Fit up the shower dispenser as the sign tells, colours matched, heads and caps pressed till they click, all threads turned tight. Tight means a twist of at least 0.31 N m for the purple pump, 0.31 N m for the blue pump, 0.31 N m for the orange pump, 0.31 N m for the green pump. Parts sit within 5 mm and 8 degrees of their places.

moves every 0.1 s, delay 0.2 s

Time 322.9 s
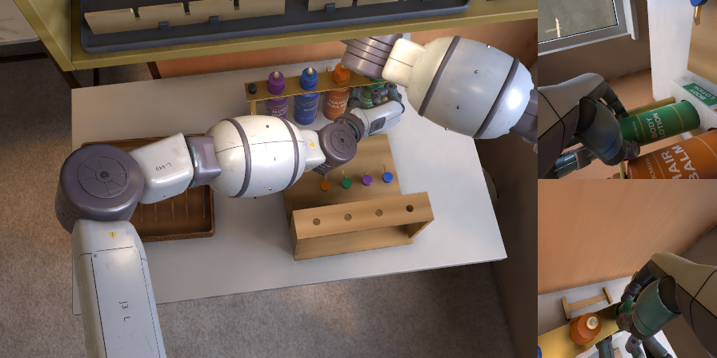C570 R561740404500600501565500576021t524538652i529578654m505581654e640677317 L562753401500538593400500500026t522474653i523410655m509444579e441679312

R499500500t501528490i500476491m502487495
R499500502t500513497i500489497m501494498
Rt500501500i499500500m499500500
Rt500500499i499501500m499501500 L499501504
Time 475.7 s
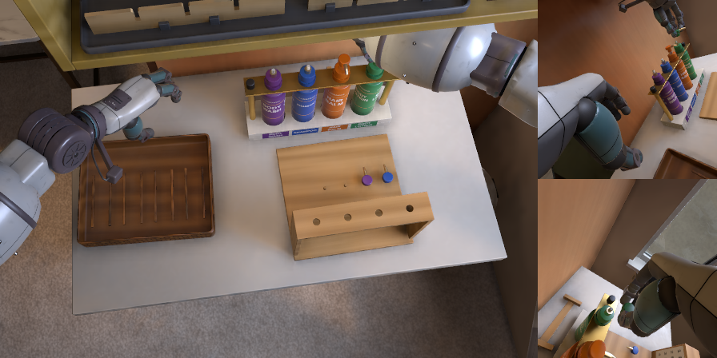C570 R560724402505600500599495509013t522542653i530575655m506576654e615656326 L449728370518595526446531422067t522486653i530398655m506398654e365673240

Re494492500
R500501500
hold
hold
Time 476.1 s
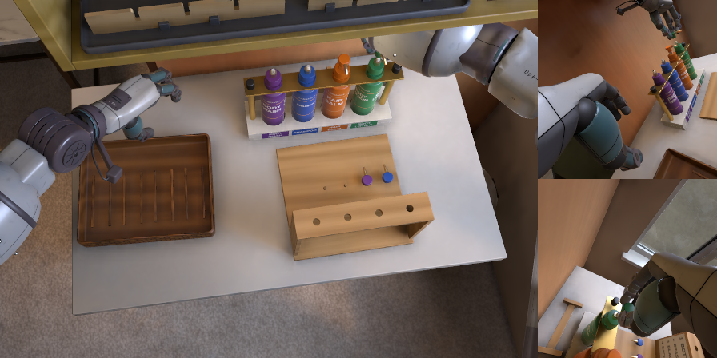C570 R561725406503600499600497498013t522542653i530574655m506576654e610653327 L449728370518595526446531422067t522486653i530398655m506398654e365673240

hold
R501504502e498498500
R502508503e496495500
R502510503e496496500
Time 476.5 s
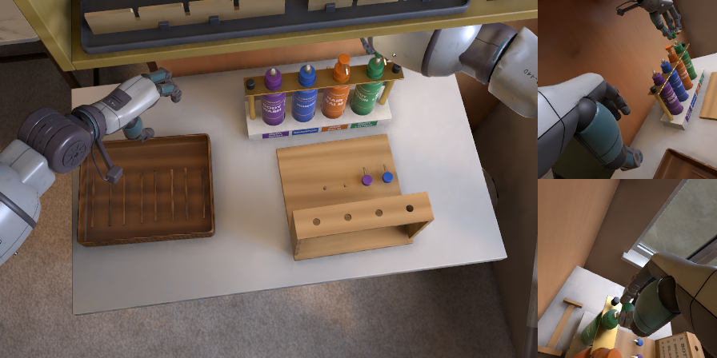C570 R561725406503600500600497499013t522542653i530574655m506576654e610653327 L449728370518595526446531422067t522486653i530398655m506398654e365673240

R501510502e496496500
R500509501
R500507500
R500506499
